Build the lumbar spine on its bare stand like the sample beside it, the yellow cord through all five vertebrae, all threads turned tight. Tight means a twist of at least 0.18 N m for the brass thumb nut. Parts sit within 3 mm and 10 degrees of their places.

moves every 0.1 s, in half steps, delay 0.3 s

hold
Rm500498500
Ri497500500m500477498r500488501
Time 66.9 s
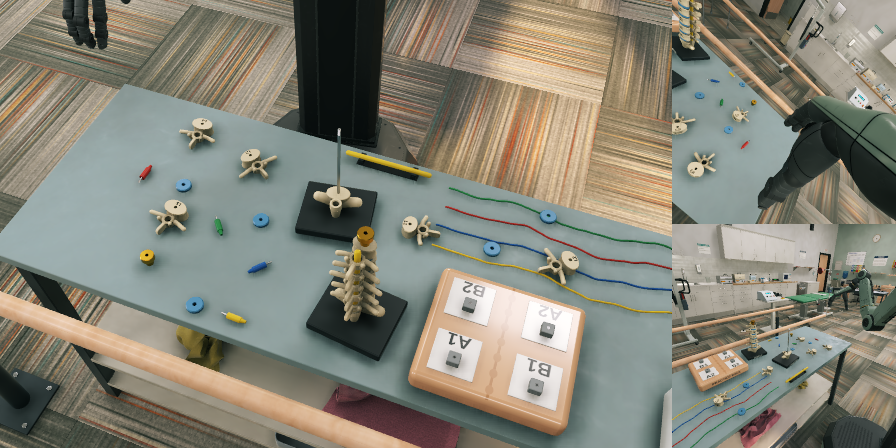C554 R390694514500600500481500402115t519487648i527625649m505626650r484626645e442700572

Ri495500500m501448482r500451492
Ri493500499m502435455r502430465
Rm502453449r503440438
Rm502479464r504471444
hold
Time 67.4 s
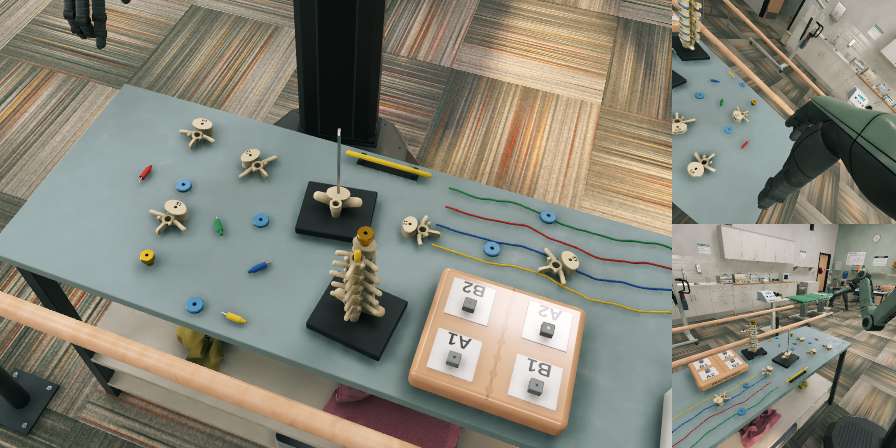C554 R390694514500600500481500402099t519487648i524624649m506586640r483593643e442700572

Rm500498492r500500491
Ri500501500m500500494r500500498
R510510490500498497500t500503501i500497500
R524528476498496496500t500507501i500494500
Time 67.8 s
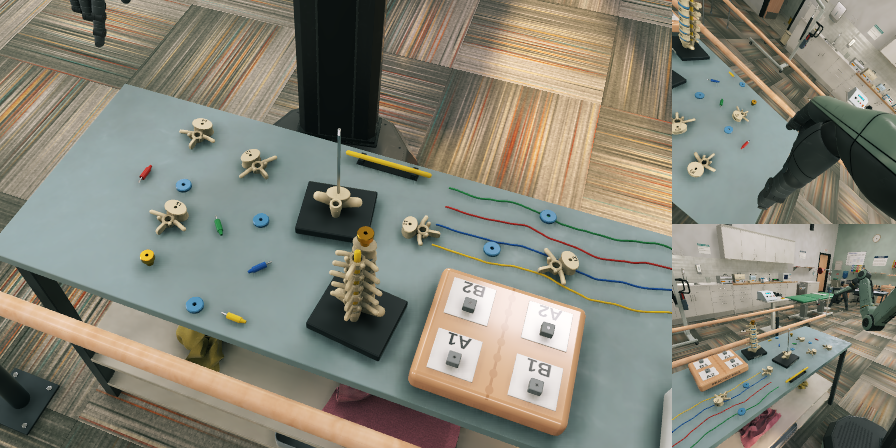C554 R390694514500600500481500402080t520487647i520621650m508552595r487548581e442700572

R538546461498492493500t500510501i500491500
R547556450499490492500t500511500i500490500
R551562446497490490500t500510500i500490500
R553564445497492490500t500510500i500489498
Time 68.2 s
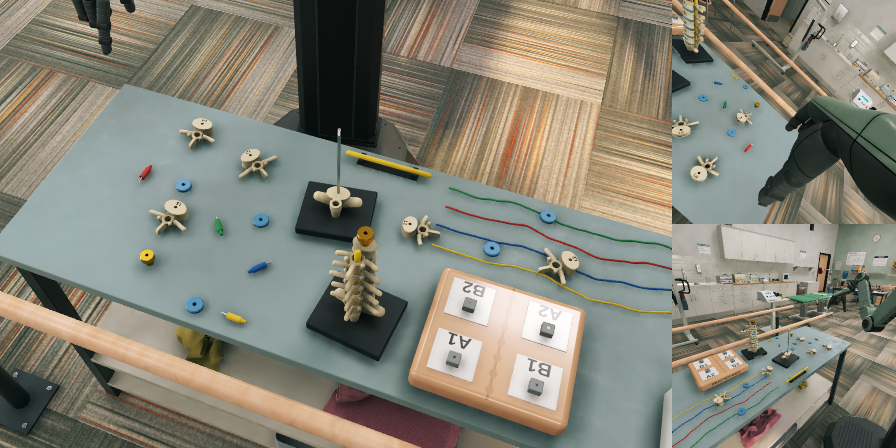C554 R393698511502600499483500401073t520492649i520616650m508553590r487548580e444701572

R553562445497494490500t500510500i500489492
R552562444496496489500t500510496i501490487
R550562443496496489500t500511488i501491483
R550562443497496490500t501510484i500497492
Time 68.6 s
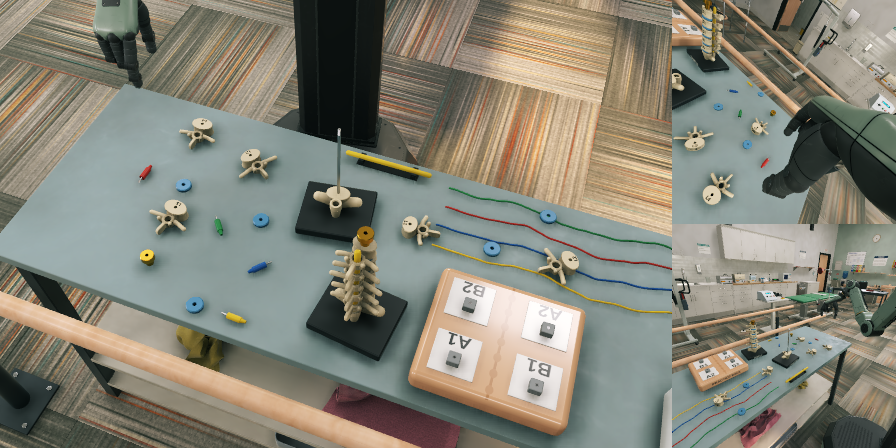C554 R405712499510600499490500400053t520505649i520602649m508553590r487548580e453705571

R553562443496496492500t502508485i501496494
R553562443496498492500t502505490
R551560441497498490500t500503499i500498499r500500499
R550560443497496490500t500506500i501495499m500500497r500500497
